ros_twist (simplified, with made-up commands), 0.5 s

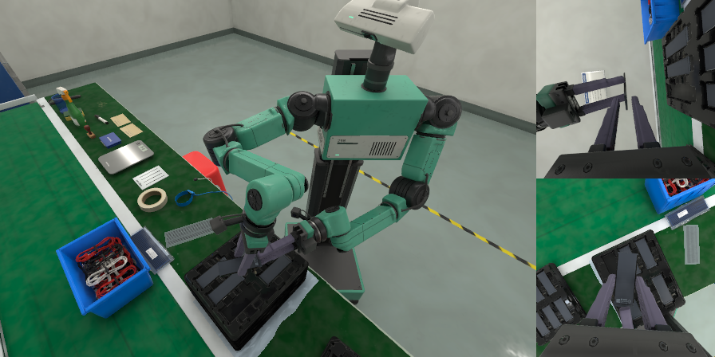R 457 -361 259, 8 -29 -95, -97 -26 0, 37. L 438 -309 248, 49 -87 -1, 1 1 -100, 22. Camera 757 -290 832, -71 -1 -70, -1 100 0

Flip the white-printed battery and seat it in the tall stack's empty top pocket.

right_twist: {linear: {x: 0.000, y: 0.000, z: -0.001}, angular: {x: 0.00, y: 0.00, z: 0.00}}
right_gripper: {position: 0.032}
left_twist: {linear: {x: 0.014, y: -0.023, z: -0.001}, angular: {x: 0.00, y: 0.00, z: 0.00}}
left_gripper: {position: 0.022}
